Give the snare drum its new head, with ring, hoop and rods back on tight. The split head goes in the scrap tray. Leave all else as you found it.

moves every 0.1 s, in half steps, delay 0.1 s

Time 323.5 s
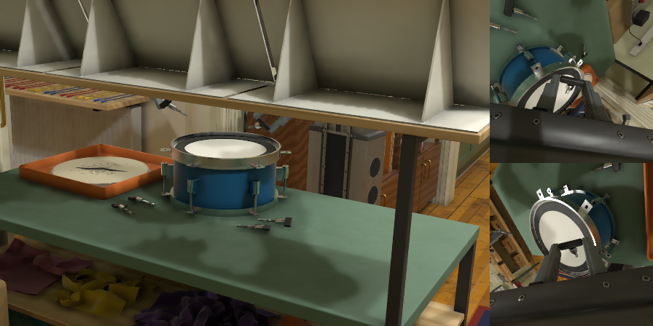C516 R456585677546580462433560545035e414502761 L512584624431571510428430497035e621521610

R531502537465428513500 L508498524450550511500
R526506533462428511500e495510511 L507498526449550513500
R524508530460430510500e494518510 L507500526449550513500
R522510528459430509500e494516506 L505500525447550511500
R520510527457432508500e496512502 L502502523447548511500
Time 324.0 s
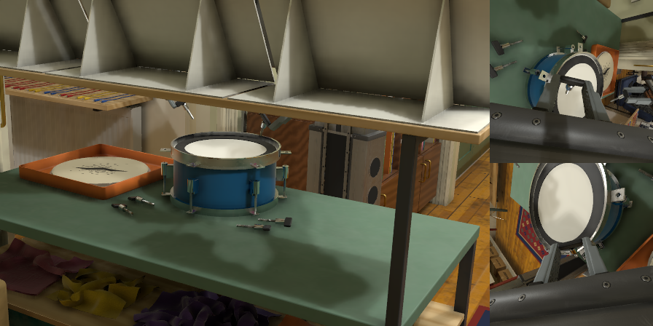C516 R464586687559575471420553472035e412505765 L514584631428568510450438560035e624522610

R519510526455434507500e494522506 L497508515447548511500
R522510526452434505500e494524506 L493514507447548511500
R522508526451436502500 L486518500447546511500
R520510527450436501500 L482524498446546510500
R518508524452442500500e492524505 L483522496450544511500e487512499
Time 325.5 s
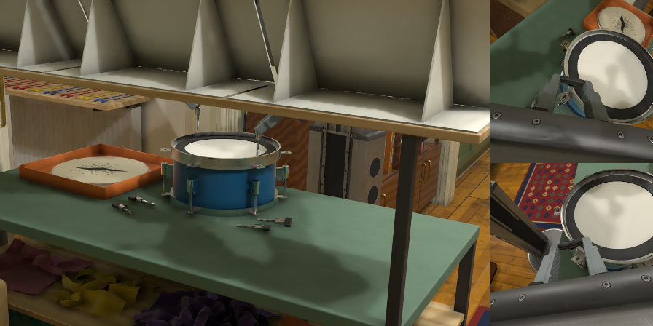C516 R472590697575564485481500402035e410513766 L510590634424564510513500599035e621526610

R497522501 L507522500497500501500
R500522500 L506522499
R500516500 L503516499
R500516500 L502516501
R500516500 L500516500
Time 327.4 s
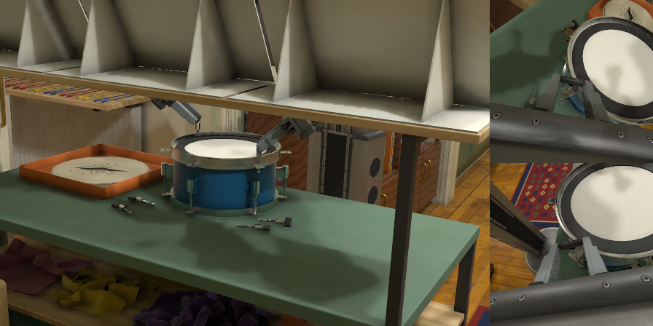C516 R472601697575564483478500402035e410520764 L511601633424564507511501599035e620534610

R500512500500510500500 L500510500500508500500
R499504502499518502500 L502502501500518500500
R499504502501526503500 L502500501500528500500
R499504502502528501500 L502500501500530500500
R499504502500520500500 L502500501500518500500
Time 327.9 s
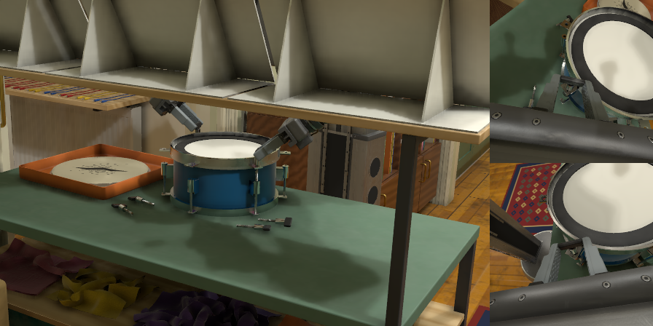C516 R472604697572564473465500406035e409524769 L510604633425564516522501597035e620536610

L502500501500506500500
Le497490498
R499504502502500501500e499492494
Re500490493
hold
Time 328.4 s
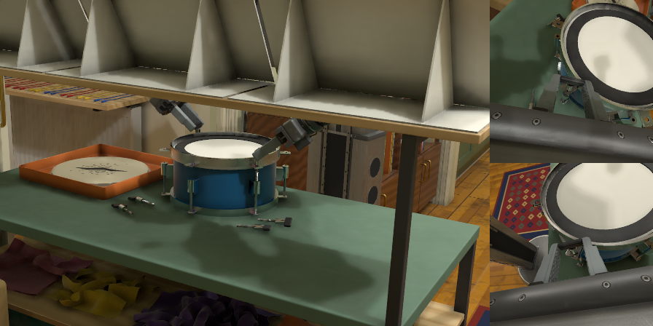C516 R472604697570564467457500410035e408525773 L510604633427564523530501595035e618534610

hold
L502502501
L502504501
L502506501
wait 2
R499500502 L502500501
R500498500 L502496501
R499496502
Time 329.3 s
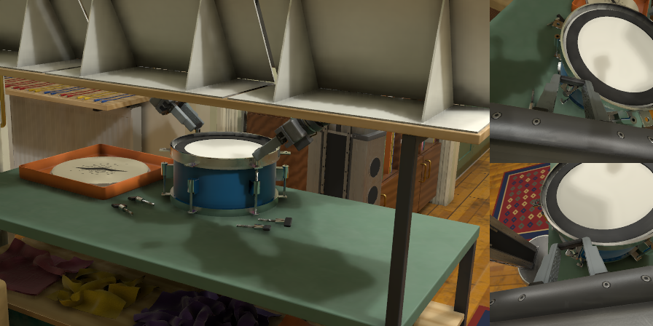C516 R472604697570564467457500410035e408524772 L510604633426564523531501595035e618534610

hold
hold
R499496502502500501511 L502496501500500500511
hold
hold
hold
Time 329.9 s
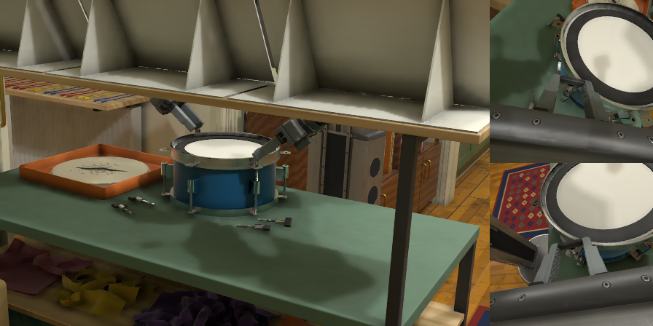C516 R472604697569564467458500409039e408524772 L510604633427564523531501595040e619534610

hold
hold
R501486498 L496500502495500482500
R502456501 L492496505486500455500
R518450487498502511500 L493494503479500437500
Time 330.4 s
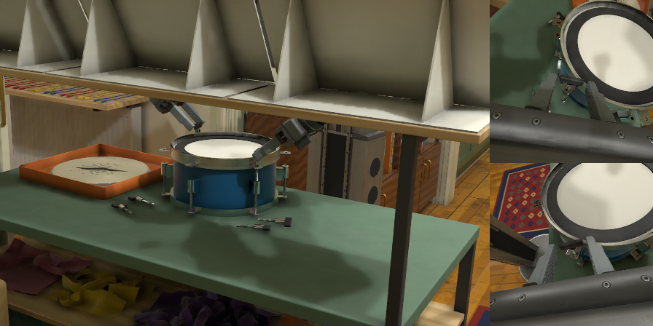C516 R472602697569565468457500410046e408523773 L511604633430568522531501595046e616532609

R549474465499506531500 L503500499477500428500
R575492446501508543500 L514506493477500426500
R584496440500510548500 L531508484475500427500e336424544
R584506440500510548500 L538504493480500442500e374446545
R583522441500510548500 L532498516488500466500
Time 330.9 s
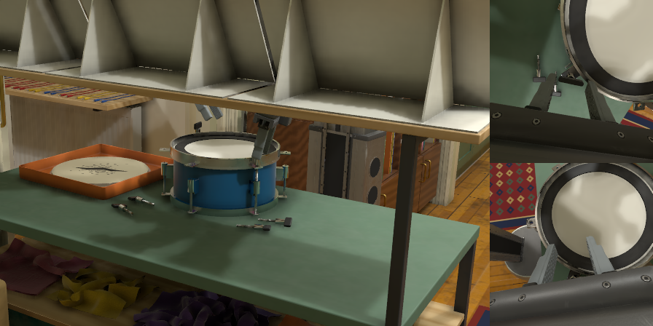C516 R486596687547581464454488412046e415511752 L513605632484599506531500595046e577510613

R563540457500508538500 L512498522495496485500
R532550480499504521500e562514418 L477498507499492494500
R505548496e516530472 L450500504499490497500
R492534502e500526493 L439500518498490499500
R492520505 L451500535500490500500
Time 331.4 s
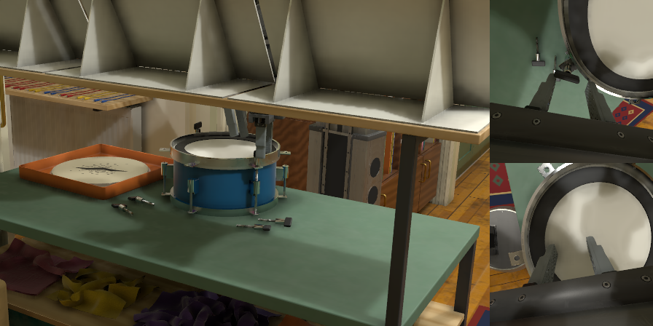C516 R500606678521590462454475415046e434508721 L512605634500600501526499596046e563507619

L480500549500488500500
L510500547499488502500
L533500533500490500500
L546500513500490500500
L548500495500488500500
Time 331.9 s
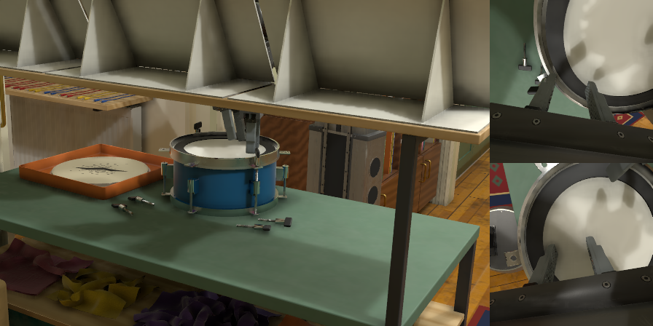C516 R499607678522590462454475415045e434510721 L509605645500600500516500599046e558508621

L541500474503488499500
L520500454503488499500
L494500451500488500500
L467500462498488499500
L451500480498488499500
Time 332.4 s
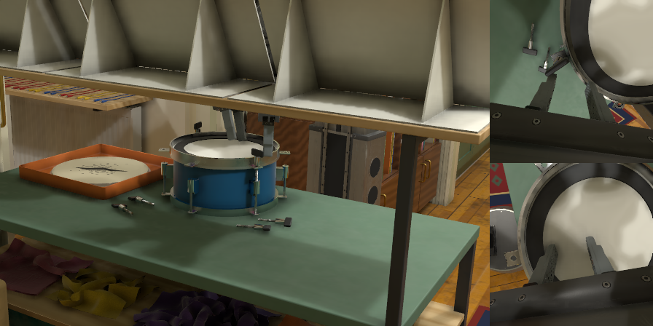C516 R499607678522590462454475415045e434510721 L516605638500600501506499600045e567508617

L442500498500490500500
L449500520499490502500
L469500542499488502500
L495500549500488500500e481496511
L523500541500490500500
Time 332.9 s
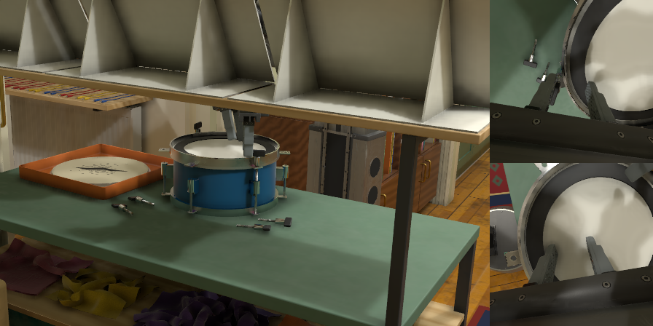C516 R499607678522590462454475415045e434509721 L504605639500600500495500600046e557510621

L544498524500490500500
L551498506500488500500
L544500483501488498500
L526500460503490499500
L504500450500488500500
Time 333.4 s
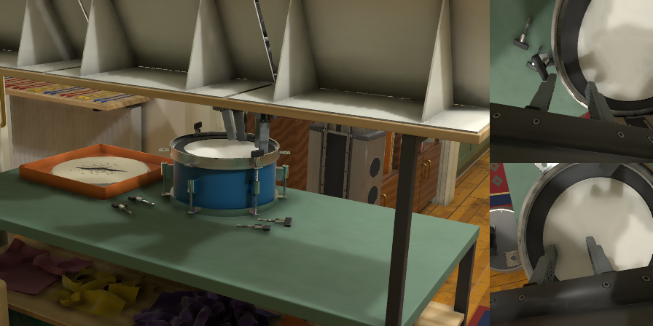C516 R499607678522590462454475415045e434510721 L513605644500600500485500599046e562509619

L477502454498488499500
L456500469500488500500
L445500486500488500500
L447500509500490500500
L461500535500490500500
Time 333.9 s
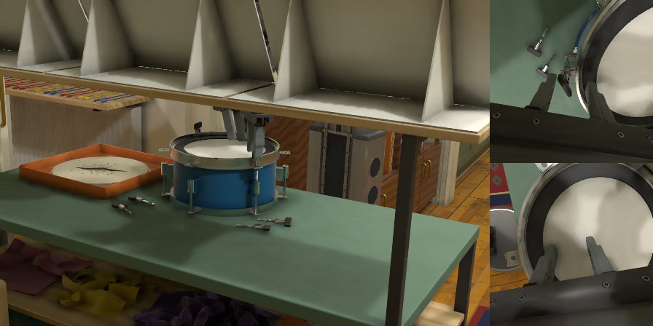C516 R499607678522590462454475415045e434509721 L507604635500600500473500596046e561510619

L486500548499490502500
L513500546499490502500
L534500532500488500500
L547500516500488500500
L547500494500488500500
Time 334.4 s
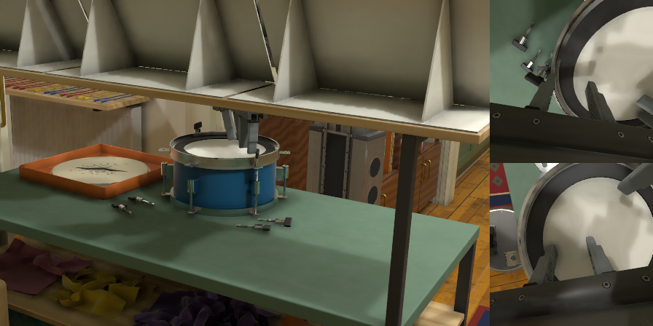C516 R499607678522590462454475415045e434510721 L506605644500600500464500593046e557512621

L535500468500488500500e542494479
L514500452501490498500e526492488
L486500451501490498500
L465500458500488500500
L450500475500488500500
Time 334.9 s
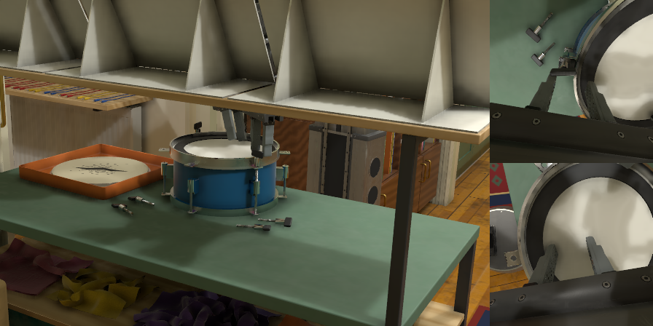C516 R499607678522590462454475415045e434510721 L512605637500600500454500589046e564511618

L447500497500488500500
L453500525497490501500
L475500543499490502500
L502500549500490500500e488498507
L526500541500490500500e504482500
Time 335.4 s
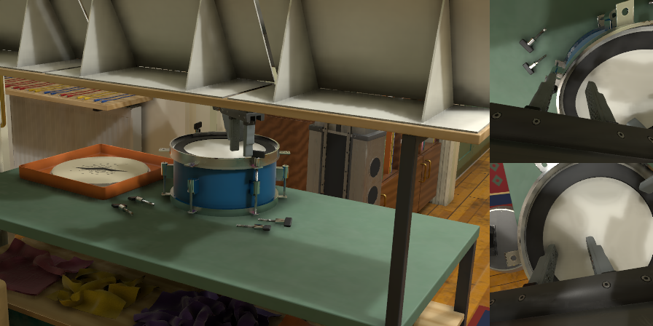C516 R499607678522590462454475415045e434509721 L501605638500600500445500583046e555512622

L542500527500490500500e519478493
L549500505500492500500
R500508500 L544500476
L527500458
L501500451
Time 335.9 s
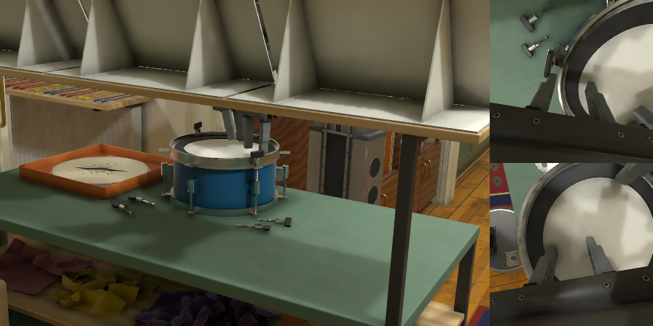C516 R499607678522590462454475415045e434510721 L510605642499600500439500579045e561509619

L485500460
L487500480500500500500
hold
hold
hold
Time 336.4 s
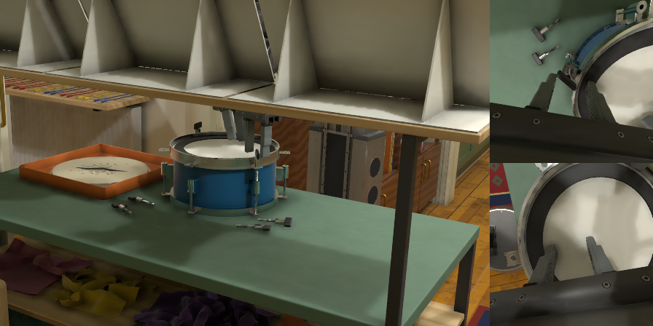C516 R499607678522590462454475415045e434510721 L510605635500600500439500579046e563510618

R500476500 L498474499
R492446502503500502500 L494450506503496502500
R453444515521500511500 L477454535522478510500
R410462530541498524500 L464476567543460518500
R387484532550500530500e531432501 L455502578555452521500
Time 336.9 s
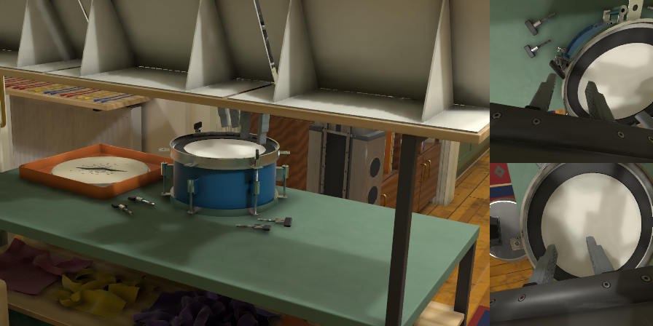C516 R492598680516595472456482412046e435500724 L506597640494599511431488571046e565507618

R392506528548500529500e537462483 L455526571557454518500
R430534517533500519500 L473544542538470510500
R469550508515502507500 L490552515e509550494
R470538507503506502500 L497542505e497522501
R450514511500512500500 L498526506e496512502
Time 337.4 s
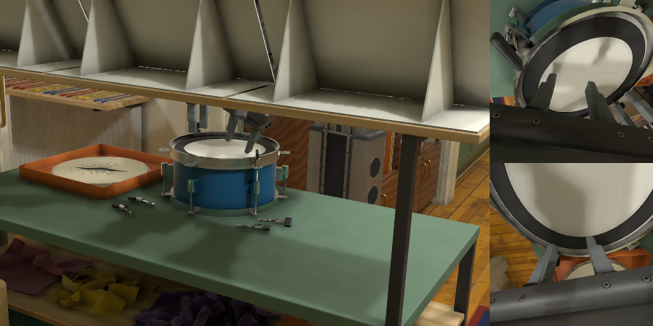C516 R473604685500600501457501410046e441494721 L499605652478590538418462542046e573524613

R447500520498516499500e455516540 L500510504500500500500e497508501
R454500535499516502500e452518545
R476502549500516500500
R503500552500514500500
R527500539502514501500
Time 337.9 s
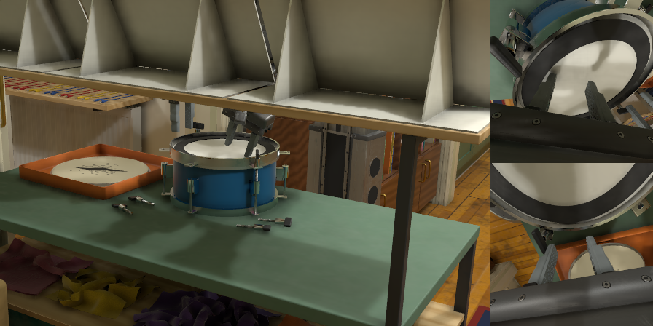C516 R463605693500600500444500417046e431498730 L499607652478590537418462543046e572525613

R545500519502516501500
R549500494502516501500
R542500472501514498500
R521500456501514498500
R494500451500516500500
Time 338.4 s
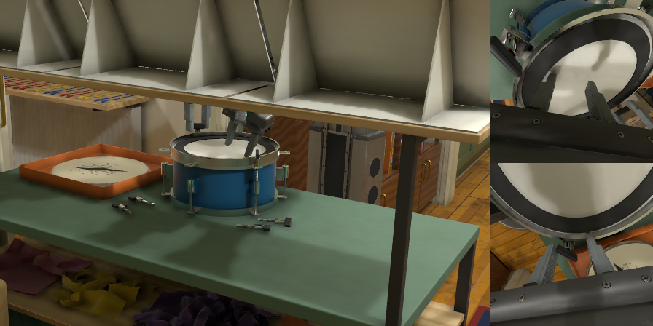C516 R473605693500600500433500426046e434498725 L499606652478590537418462543046e572525613

R467500462498516499500
R450500482498516499500
R445500508499516502500 L500508504
R455500533499514502500
R472500551500514500500e472492539
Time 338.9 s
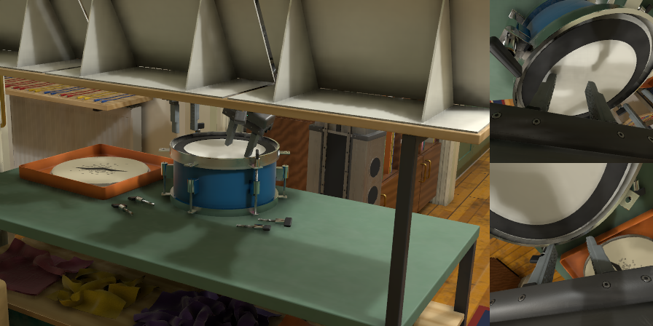C516 R464605689500600500422500437046e432500727 L499607652478590537418462543046e572525613

R492500557500514500500
R520500546500514500500
R542500527502516501500
R548500500503516499500
R541500477501514498500
